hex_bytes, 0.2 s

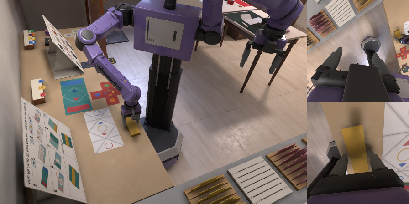R -47 901 803, 0 100 0, -91 1 -42, 64. L 418 422 685, 0 100 0, -96 0 29, 94. Base. Camera 1726, 6 68 73, 100 -8 0

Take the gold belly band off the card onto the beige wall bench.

8007FF8007E68047FF5A4800800800800800800000800800800
